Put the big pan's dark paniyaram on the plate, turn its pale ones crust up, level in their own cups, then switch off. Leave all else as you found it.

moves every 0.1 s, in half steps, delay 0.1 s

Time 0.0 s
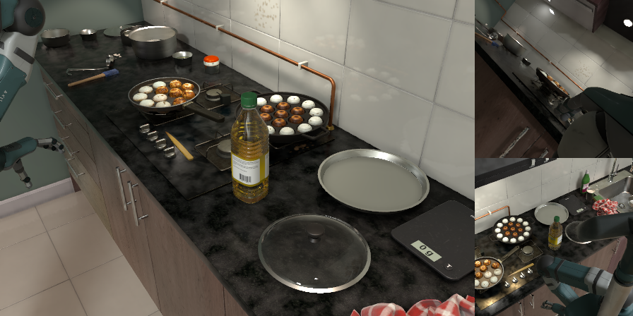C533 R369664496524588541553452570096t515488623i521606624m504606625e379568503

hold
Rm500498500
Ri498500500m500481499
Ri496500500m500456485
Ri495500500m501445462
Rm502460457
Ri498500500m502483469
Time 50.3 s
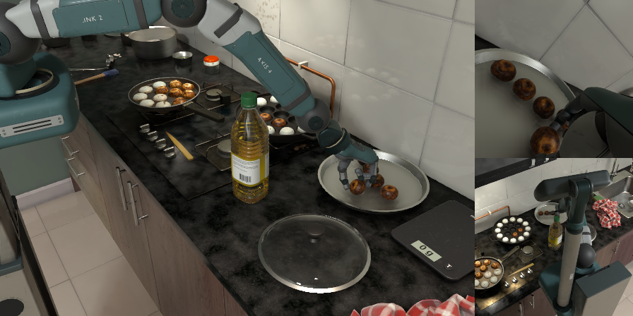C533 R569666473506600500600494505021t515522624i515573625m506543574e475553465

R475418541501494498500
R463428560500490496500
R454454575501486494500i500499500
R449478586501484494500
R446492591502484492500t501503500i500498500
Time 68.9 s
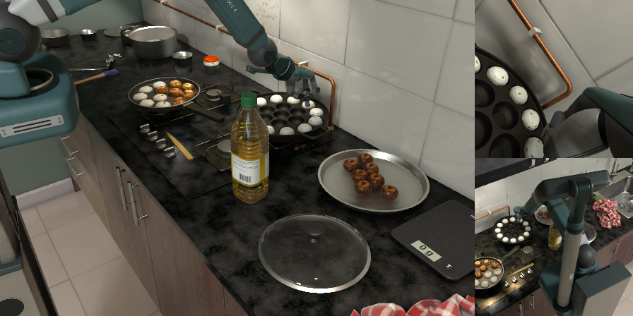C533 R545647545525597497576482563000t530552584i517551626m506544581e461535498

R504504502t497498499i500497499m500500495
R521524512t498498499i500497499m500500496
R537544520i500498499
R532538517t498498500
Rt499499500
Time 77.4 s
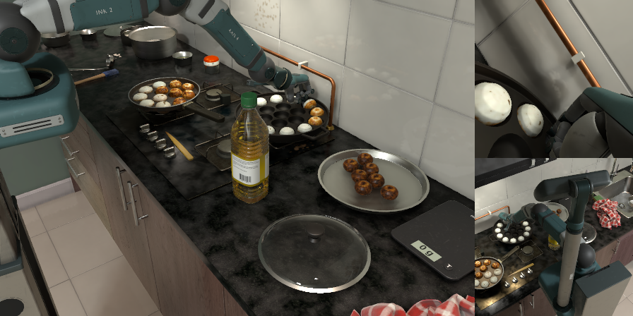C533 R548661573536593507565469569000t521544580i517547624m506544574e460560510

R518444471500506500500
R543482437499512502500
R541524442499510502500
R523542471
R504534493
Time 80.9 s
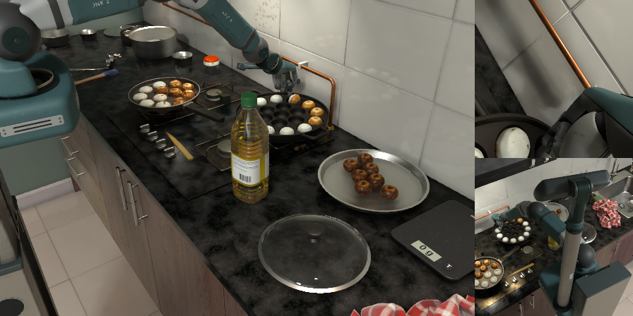C533 R537655583525597502563482576000t521544580i517548624m506544574e456552514

R545522447500510500500
R523540474
R504532493
R496510503
R483486518500496500500
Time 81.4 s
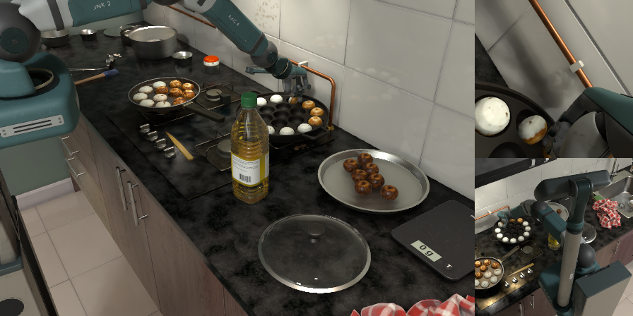C533 R544658574525597500567482572000t521544580i517548624m506544574e459555510

R469472536500492500500
R463474543500492500500
R465490540500492500500
R477512526
R488524514
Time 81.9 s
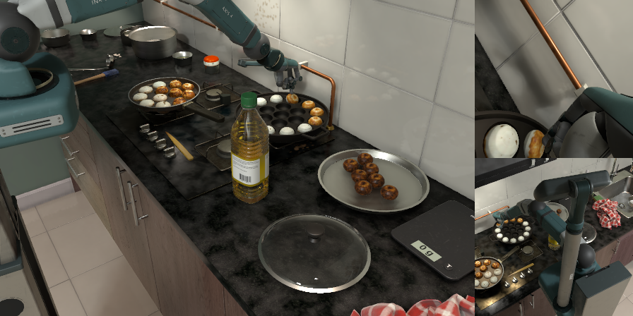C533 R537654581525597502563482576000t521544580i517548624m506544574e456551513

R495524504
R497512501500500500500
R488486500500498500500
R473466503500496500500
R443472508500494500500
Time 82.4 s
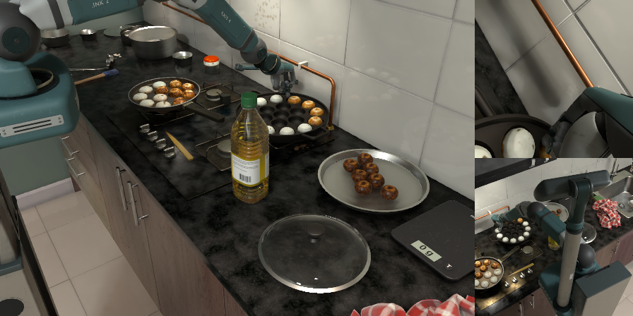C533 R535657583525597502562483577000t521544580i517547624m506544574e455553515

R422492510500490500500
R441502509
R475502504
hold
hold
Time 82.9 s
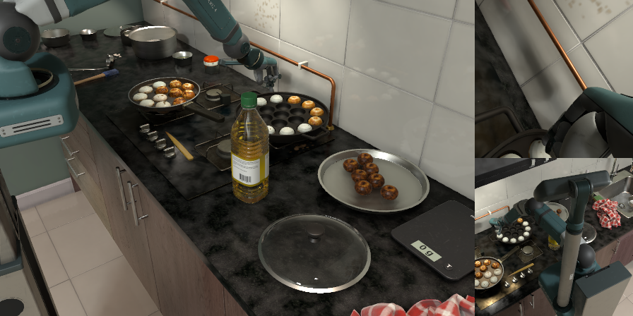C533 R523653585525597503558482580000t521544580i517547624m506544574e451543517

R499518502
R499534502
R501536498
R504524497
R506522494
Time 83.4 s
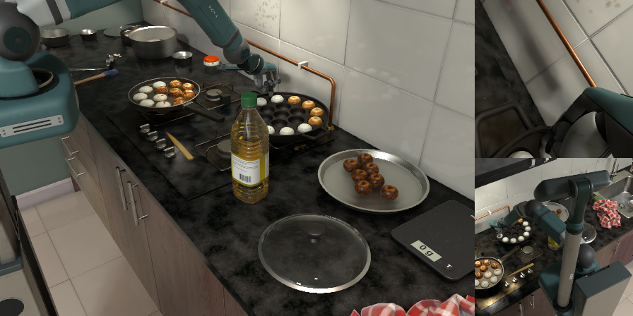C533 R522658585525597503558482580000t521544580i517546624m506544574e452547517

R509520491
R508516493
R504498497
R495462502
R496434500
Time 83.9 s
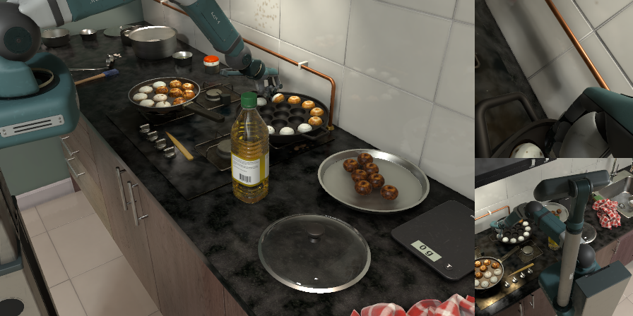C533 R524661584525597503558483580000t521544580i517547624m506544574e453550517

R528446479500506500500i500501500
R558482452500512500500
R554522455500512500500
R529540477
R506532494
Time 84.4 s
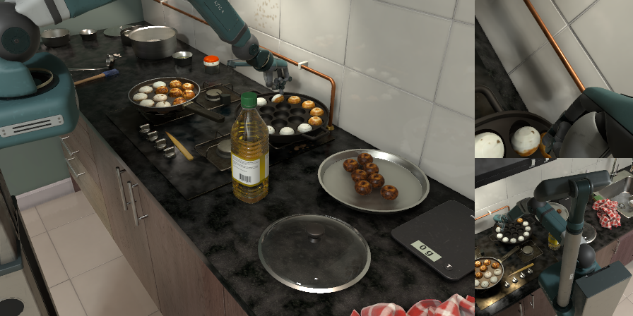C533 R531654578525597502562482576000t521544580i517548624m506544574e455545513

R496508503500500500500i499503501
R480486516500496500500i500499500
R462472527500492500500i500499500
R455474532500490500500
R457488529500492500500i500499500
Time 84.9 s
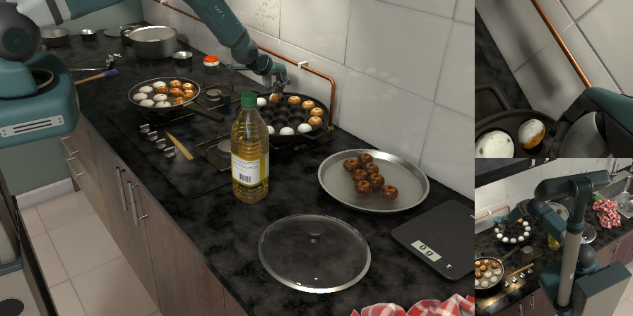C533 R528655580525597502561482577000t521544580i517549625m506544574e454545514

R471512520
R484526512
R494526503
R498514499500500500500
R491486495500498500500
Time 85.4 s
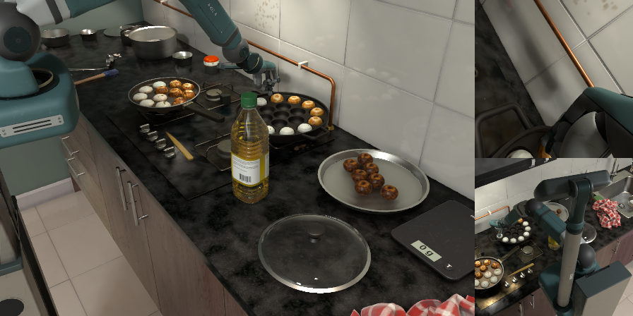C533 R522657585525597503558482580000t521544580i517547624m506544574e451545517

R476466489
R447472480500496500500
R428492474500494500500
R446504482
R479502493
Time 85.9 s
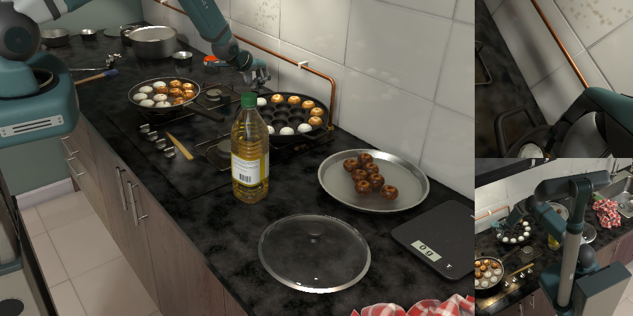C533 R512653581525597504556482581000t521544580i517547624m506544574e448536516

hold
hold
R502520501
R502536501
R504536500
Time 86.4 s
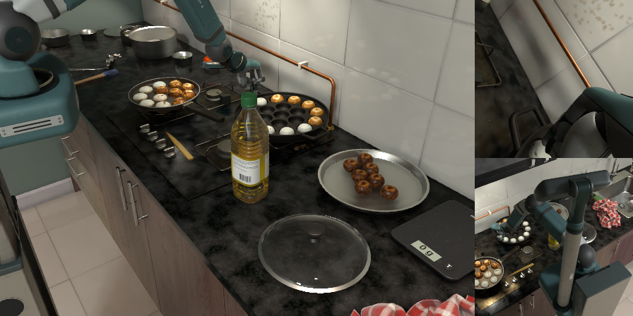C533 R510655580525597504555482581000t521544580i517547624m506544574e448536517

R504524497
R506522494
R509522491499502502500
Ri500501500
R502498496
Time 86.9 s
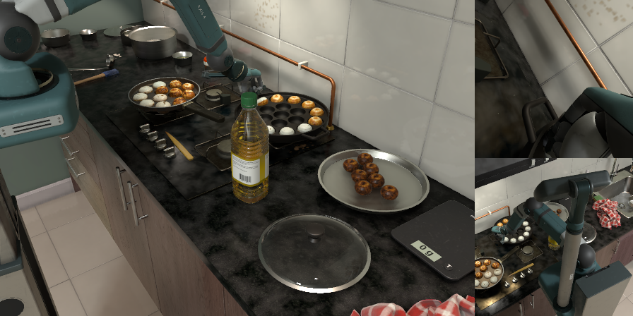C533 R511661580525597504556483581000t521544580i517547624m506544574e449541518

R494462503
R495434502i499503501
R528446479500506500500i499503501
R561484451500512500500i500502501
R557522458500510500500
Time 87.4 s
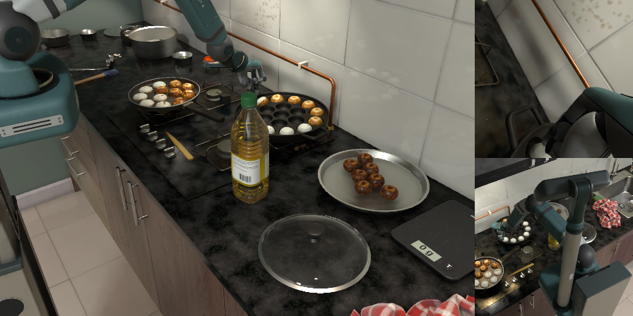C533 R512652578525597504557483580000t521544580i517547624m506544574e448534515

R530540478500506500500
R506532494
R495510502
R478484515500494500500
R462470527500492500500
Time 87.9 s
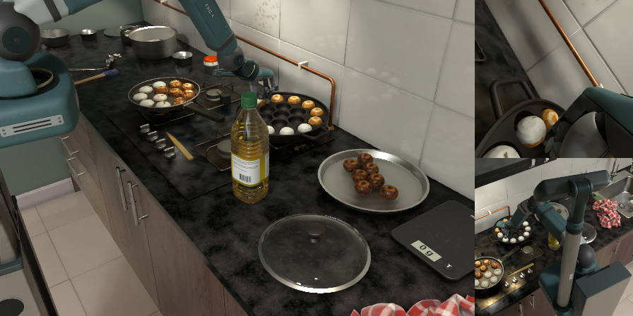C533 R519658573525597502561483577000t521544580i517548625m506544574e452540514

R453476531500490500500
R455490528500492500500
R470512518500494500500i500499500
R485524510
R494526503
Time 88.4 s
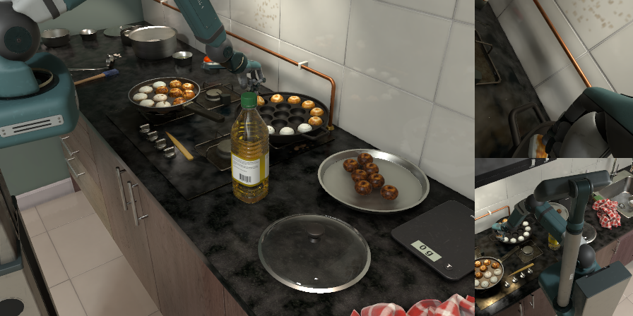C533 R510654579525597504556482581000t521544580i517549625m506544574e448535516

R498512499
R494486490
R485468478
R467474457
R453492440500502500500
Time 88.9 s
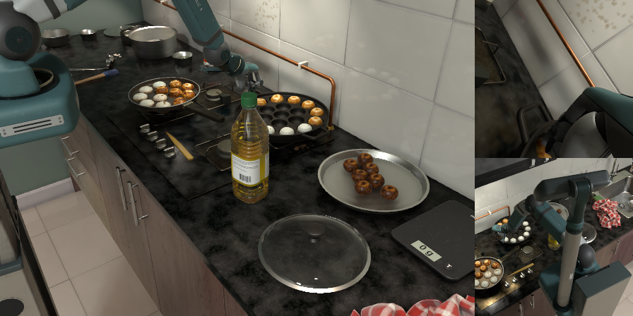C533 R508654578525597504555482581000t521544580i518547624m506544574e447534516

R465502456
R487502482
hold
hold
R499518502
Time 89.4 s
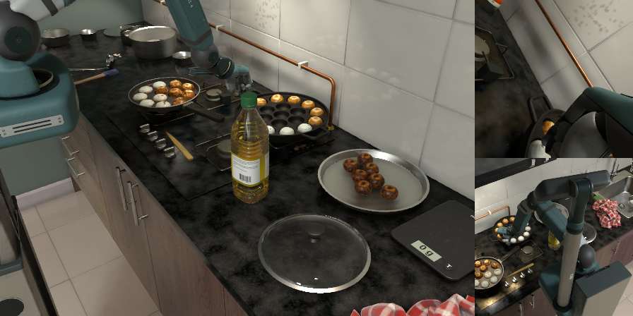C533 R501654570525597504556482581000t521544580i518547624m506544574e446529514

R497534501
R500536500
R504524497
R505520496
R506514494500502500500
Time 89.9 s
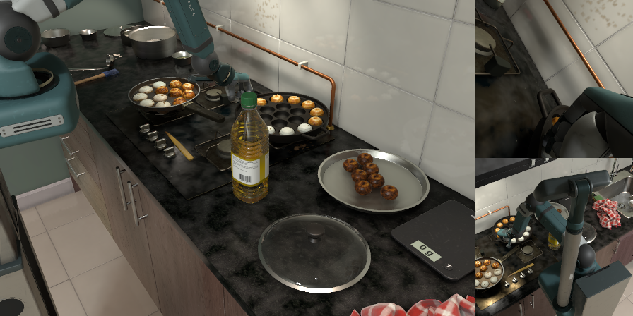C533 R501660570525597504556482581000t521544580i518547624m506544574e447533516

R505508496i499502501
R503496499
R496464503500498500500
R496434503
R528446479500506500500
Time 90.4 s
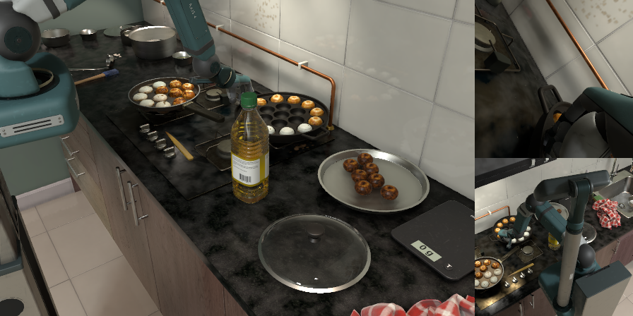C533 R502659569525597504556483581000t521544580i517548625m506544574e448533515

R560482453500514500500i500499500
R555522457500512500500
R529540477500506500500
R506532494
R496510503
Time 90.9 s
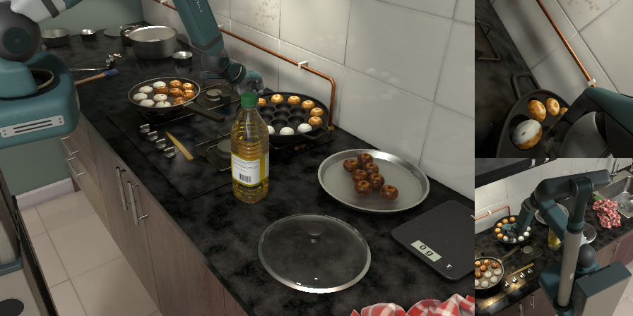C533 R510656562525597502562483577000t521544580i517547624m506544574e451532511

R479486514500496500500
R461470526500492500500
R452474533500490500500
R457490529500490500500
R472512519
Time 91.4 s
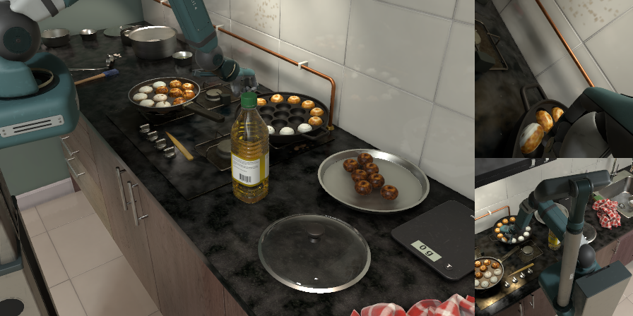C533 R504654567525597503558482579000t521544580i517547624m506544574e447529513

R485526510
R494526503
R498512499
R500486488
R497468471500502500500
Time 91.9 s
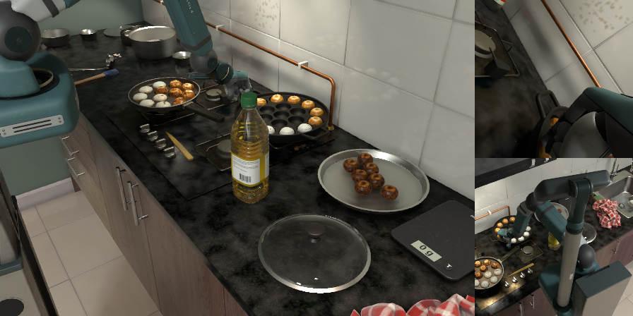C533 R500657569525597504556482581000t521544580i517547624m506544574e447531515

R495474443500506500500
R491492424500510500500
R495502443
R499502477
hold
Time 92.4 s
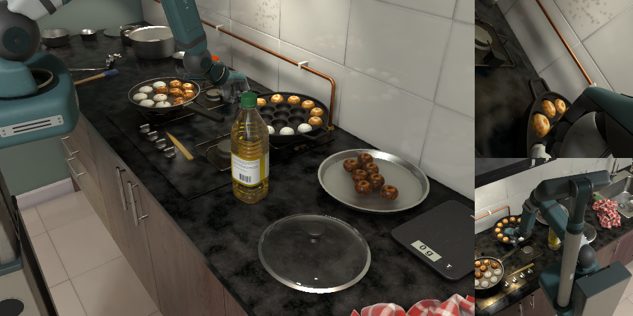C533 R499653557525597503560482578000t521544580i517547624m506544574e447525510

hold
hold
hold
R501500498
hold
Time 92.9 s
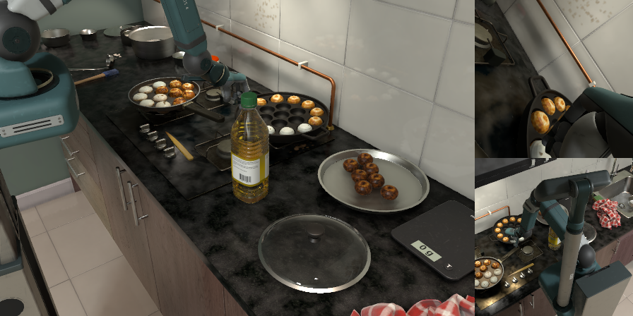C533 R499654556525597502560482578000t521544580i517547624m506544574e447525510

R501500498
hold
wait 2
R500518500
R500534500
R500536500
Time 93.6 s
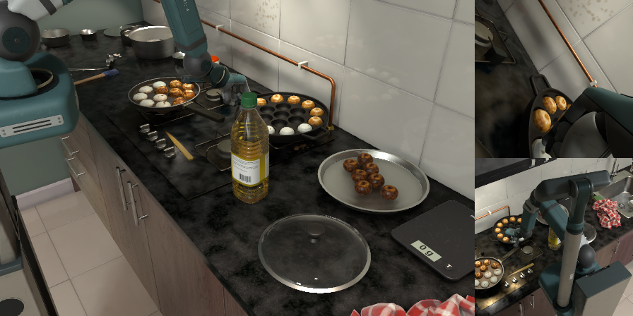C533 R499656556525597502560483578000t521544580i517547624m506544574e448526510

R501526498
R506524494499502502500
R508516493
R505508496
R501496498i500501500
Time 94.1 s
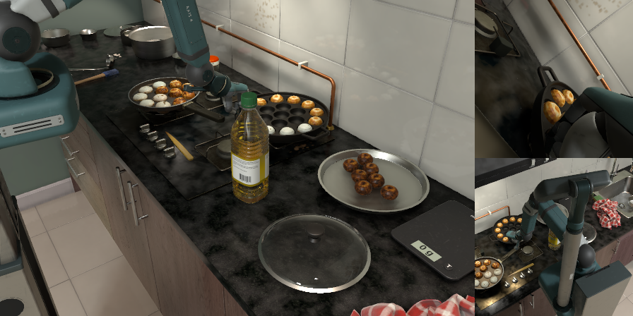C533 R500662555525597502561483577000t521544580i517547624m506544574e450531511

R496462503
R496434503i500502501
R524446477500506500500i500502501
R555482450500514500500
R553522454500514500500
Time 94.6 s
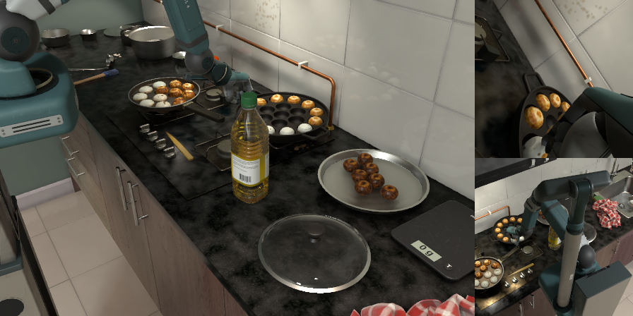C533 R502652553525597501563483576000t521544580i518547624m506544574e448524508

R529540477
R506532494
R496510503
R481484515500496500500
R464472528500490500500
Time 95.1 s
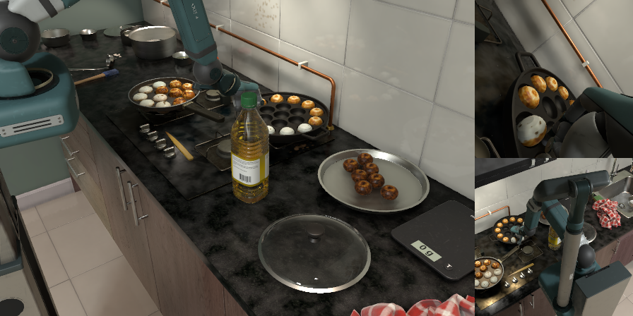C533 R507658549525597500566482573000t521544580i518548625m506544574e453529506

R456476535500488500500
R458492532500490500500
R471512520
R485526510500496500500
R495524504
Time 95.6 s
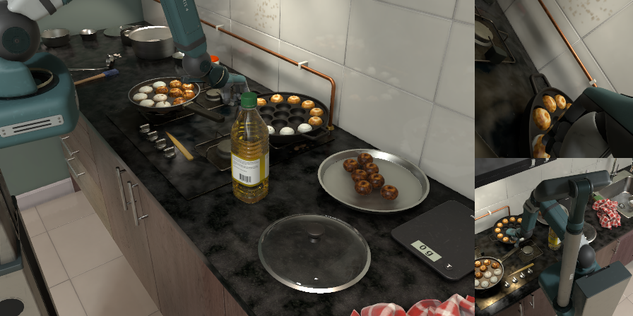C533 R498655556525597503561482578000t521544580i518548625m506544574e448525510

R501516498i499500500
R507488488499504502500
R514468471500506500500
R527474446500512500500
R536492431500516500500
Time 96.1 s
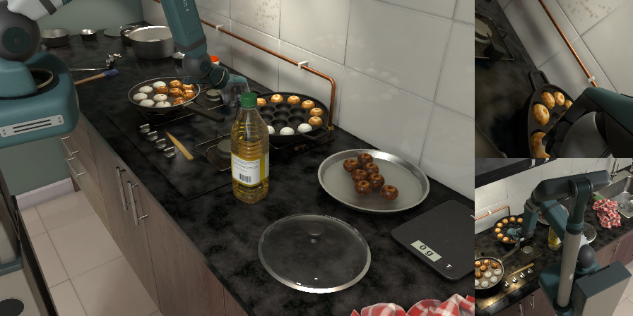C533 R499654552526597502562482576000t521544580i517548624m506544574e448525509

R527502446500512500500
hold
hold
hold
R502518496
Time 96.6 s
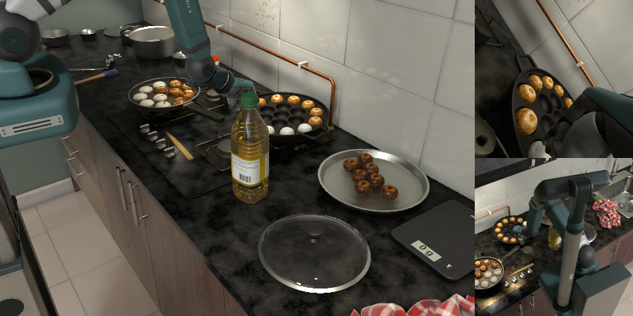C533 R504654544525597500567482572000t521544580i517548624m506544574e451523504

R503536495500502500500
R503536495
R502526496
R502528492
R504530489498502504500
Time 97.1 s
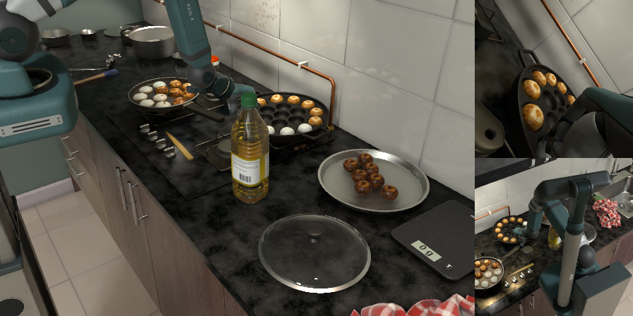C533 R504658543526597500567481572000t521544580i517548625m506544574e453527505

R508516493
R501496498
R495462504i500501500
R496434503
R523446471500506500500
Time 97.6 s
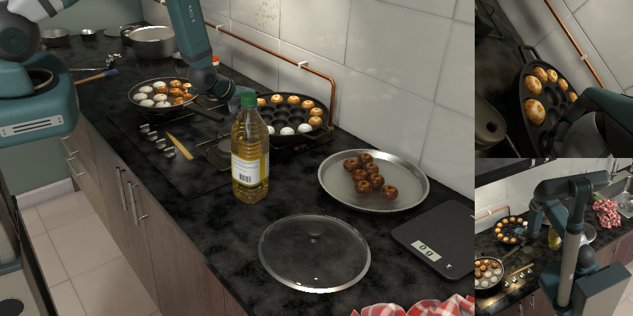C533 R505657543525597500568482571000t521544580i517547624m506544574e453528504

R546482441500514500500i500502501
R543522446500514500500i500502501
R524542472
R507532492
R496510503
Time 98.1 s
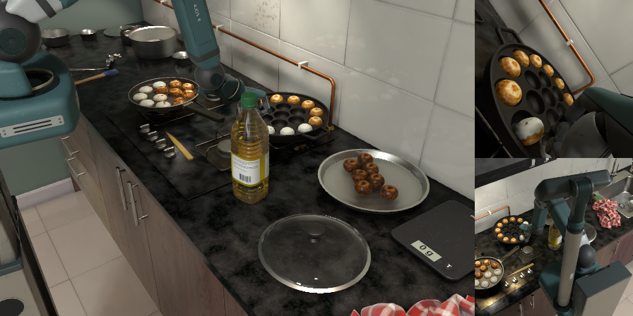C533 R512658534525597498573483566000t521544580i518548625m506544574e456526499

R483484518500494500500
R469470536500490500500
R463476543500488500500
R466490538500490500500
R475512525
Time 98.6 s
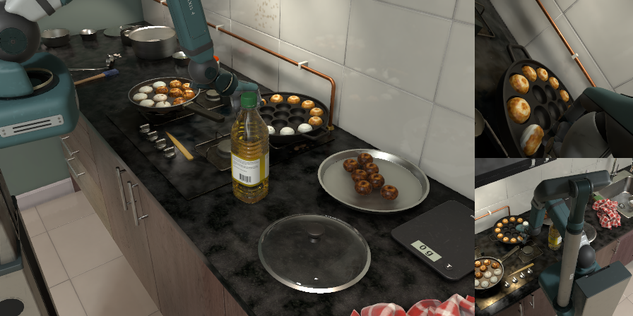C533 R506654540525597499569482570000t521544580i518548625m506544574e453524502

R486526513500496500500
R494526506
R500512500500500500500i499500500
R512488491500504500500
R528470479500508500500
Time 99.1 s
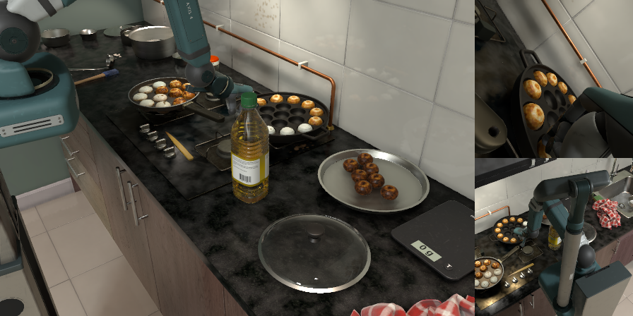C533 R503657543525597500567482572000t521544580i517549625m506544574e452526505

R553474461500512500500
R566492450500516500500
R550502463500512500500
hold
R503500495
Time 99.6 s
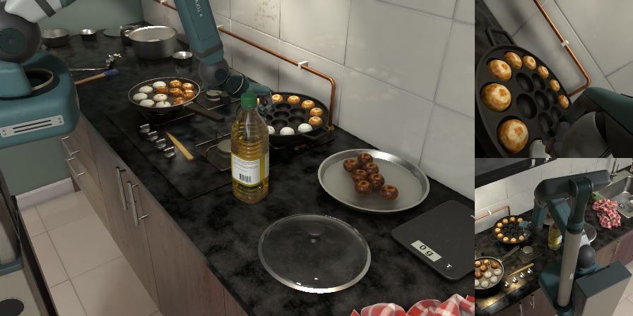C533 R515654534525597498574482565000t521544580i517548625m506544574e455525498

hold
hold
hold
R499518502
R495534504
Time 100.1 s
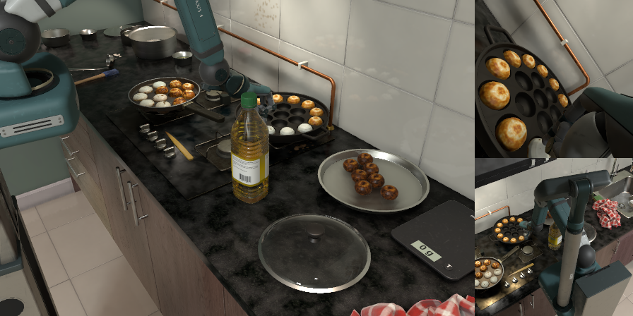C533 R515654534525597498574482565000t521544580i517548625m506544574e455525498

R498536504
R501526498
R504524493
R508520490499502502500
hold
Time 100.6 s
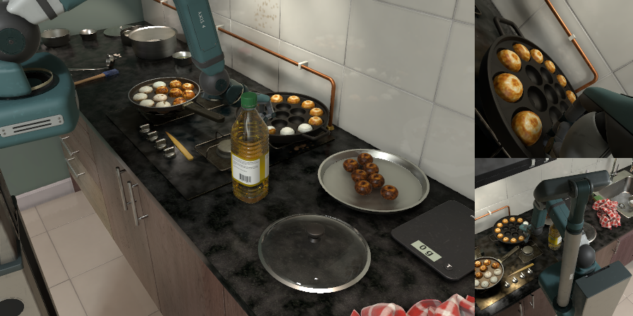C533 R515661534525597498574482565000t521544580i517548625m506544574e458530500

R501496498
R495462504
R497434501
R523446471500506500500
R546484441500514500500
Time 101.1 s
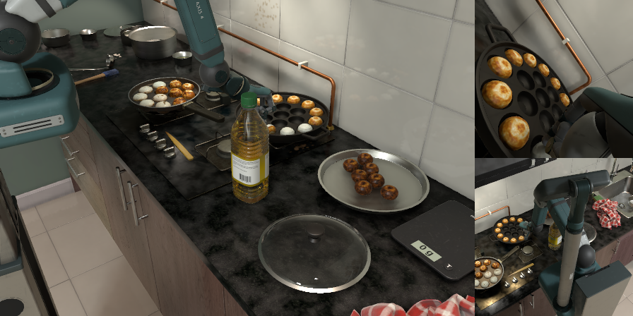C533 R515653534525597498574482564000t521544580i517548625m506544574e456526498

R543522446500514500500
R523540471
R505532491
R496510503
R484484521500494500500
